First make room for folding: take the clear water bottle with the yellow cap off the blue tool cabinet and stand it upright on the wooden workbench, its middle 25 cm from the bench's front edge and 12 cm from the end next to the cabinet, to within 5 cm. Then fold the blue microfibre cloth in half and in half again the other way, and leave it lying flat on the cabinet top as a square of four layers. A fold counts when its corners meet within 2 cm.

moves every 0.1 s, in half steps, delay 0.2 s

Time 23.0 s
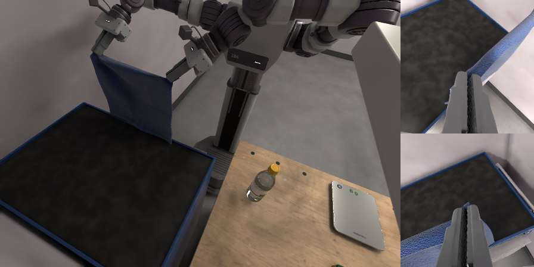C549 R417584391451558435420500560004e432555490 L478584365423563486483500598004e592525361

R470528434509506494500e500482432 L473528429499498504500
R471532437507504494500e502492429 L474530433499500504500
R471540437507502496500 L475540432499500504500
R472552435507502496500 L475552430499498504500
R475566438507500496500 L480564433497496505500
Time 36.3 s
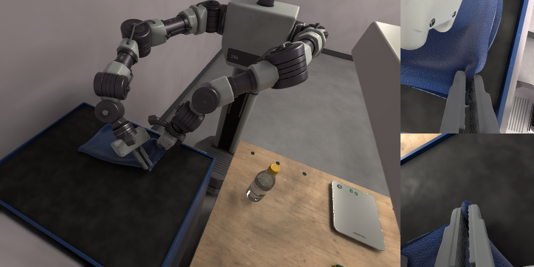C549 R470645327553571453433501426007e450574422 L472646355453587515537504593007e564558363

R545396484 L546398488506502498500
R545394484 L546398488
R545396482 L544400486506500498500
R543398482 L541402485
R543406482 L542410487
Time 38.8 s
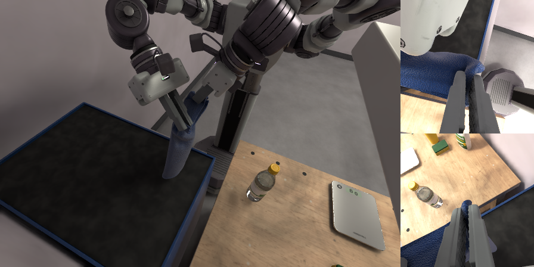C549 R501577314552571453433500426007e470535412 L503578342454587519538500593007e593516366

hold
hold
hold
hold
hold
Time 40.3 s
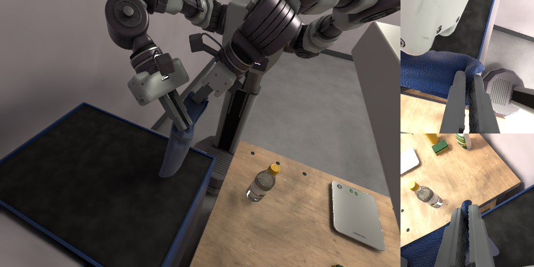C549 R501577314552571453433500426007e470535412 L502578342454587519538500593007e593516366

hold
hold
hold
hold
hold
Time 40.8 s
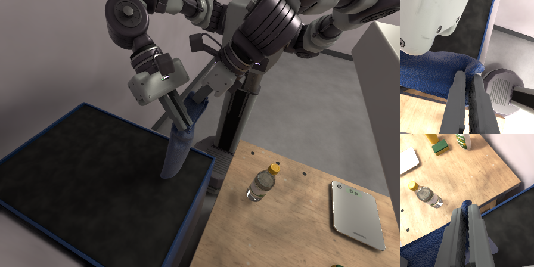C549 R501577314552571453433500426007e470535412 L502578342454587519538500593007e593516366

hold
hold
hold
hold
hold
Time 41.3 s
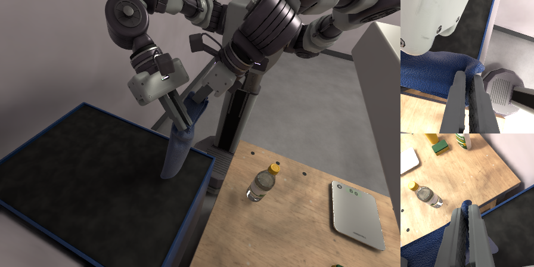C549 R501577314552571453433500426007e470535412 L502578342454587519538500593007e593516366

hold
hold
hold
hold
hold
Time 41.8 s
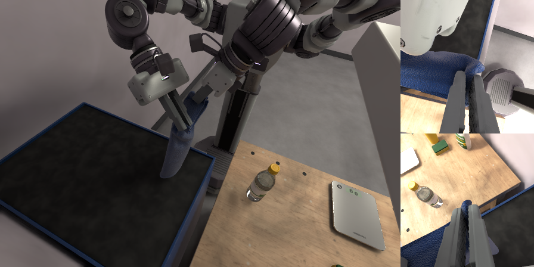C549 R501577314552571453433500426007e470535412 L502578342454587519538500593007e593516366

R480522512497502497500 L483526513499500496500
R460544521494502493500 L461550523498500494500
R439554529492502494500 L442560530498500492500
R432544531492500494500 L432550531
R432536533494500493500 L433542535499500496500
R437532534495500495500 L435536536
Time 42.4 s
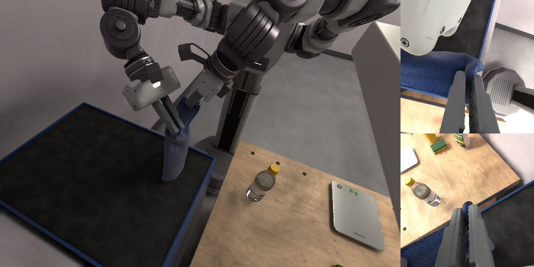C549 R493585317554568450433500426007e458543419 L495586345457589518538500593007e583520367

R438532533 L437538536
R436536532 L437540534501498502500
R436544530 L435548534501496504500
R437552529 L436554532502496506500
R441560528501502502500 L440562531502498506500
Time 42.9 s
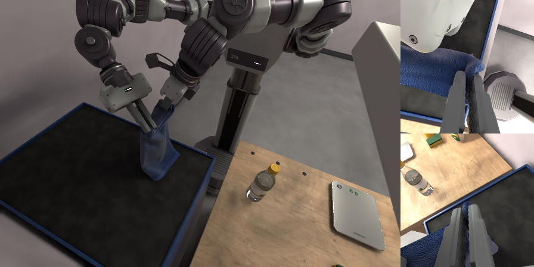C549 R476595325557565449433500426007e449549427 L478596353458589517537499593007e567528371

R445566527 L446568529502498508500
R447568527501500504500 L448572529
R449568526503500503500 L450570528502498506500
R451564526 L451568528502498506500
R451566526503502503500 L453568527
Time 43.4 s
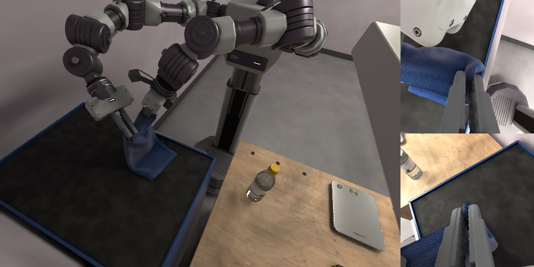C549 R461611332556566450433500426007e445557430 L462612360454587518535500594007e556542374

R455564525 L455568527501500504500
R466562520501500504500 L464564522501500504500
R497552505501500504500 L496556507
R530540490503500505500 L531544492501502502500
R554536479503502505500 L555538483501504502500
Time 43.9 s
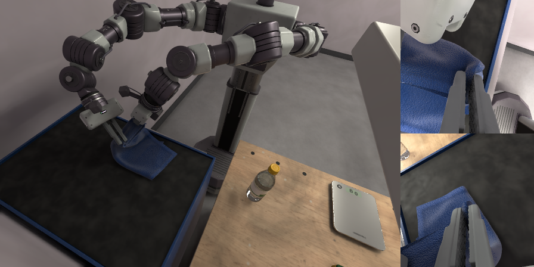C549 R450626337555568451433501426007e445563430 L452627365452585519535499594007e548554378

R556532479503502505500 L559532482500506500500
R536520488 L539522490
R512504497
R499498504
hold
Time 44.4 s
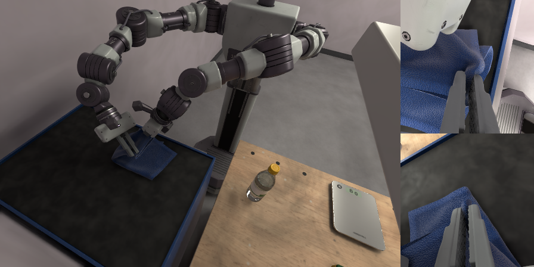C549 R459636332552571453433500426007e446567427 L461636360451585520538500593007e555556370

L505498505
hold
hold
R504496501 L505498503
hold
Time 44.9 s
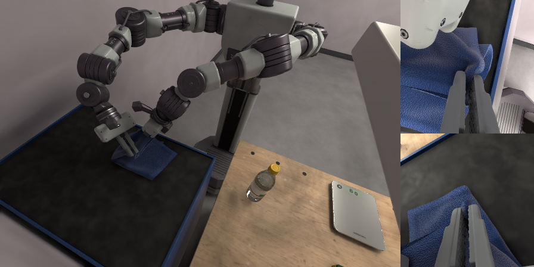C549 R459636333552571453432500426007e446567427 L461637361452585520538500593007e555556370

hold
R521458492 L521460494
R540420481 L541420485499500498500
R555394473498500499500 L556394477
R560396476 L556398479501500496500
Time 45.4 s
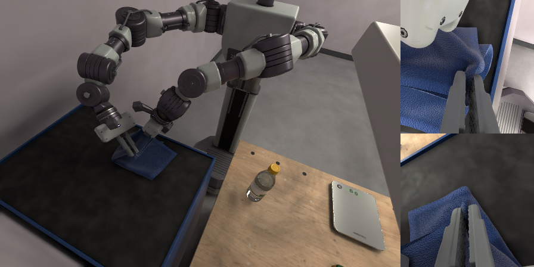C549 R460631332552571452432500426007e447563427 L462632359452585519538500593007e559550368

R555398475 L554402477
R555400473498500499500 L552404478501500496500
R557404472 L555406475
R563406471 L559408474
R566404468 L565408472
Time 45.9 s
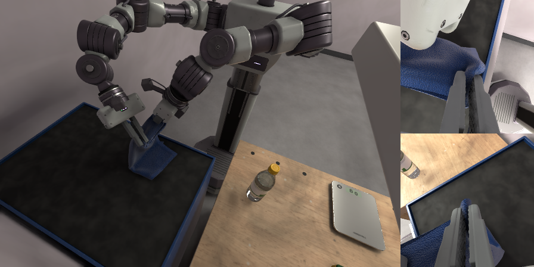C549 R474606325553570452432500426007e451551423 L475607353454587519537500593007e571533366

R570408469 L567412472
R570414467 L569420471
R574422466 L572426468
R579440462 L577442465
R588456458 L587458460499502498500
